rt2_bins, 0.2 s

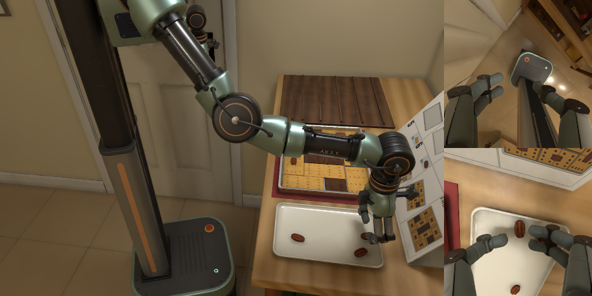R 513 -509 30, 0 0 -100, -6 -100 0, 28, tips 0 -23 129, 12 22 131, -12 22 131. L 200 244 97, 0 0 -100, 34 -94 0, 45, tips 0 32 145, 12 -30 146, -12 -30 146. Base. Camera 124 -990 728, 8 78 -62, 99 -15 -6

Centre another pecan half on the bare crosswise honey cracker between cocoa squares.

0 128 127 117 128 128 128 199 128 128 128 128 128 128 128 128 128 128 128 128 128 128 128 162 128 128 128 128 128 128 128 128 128 128 128 128
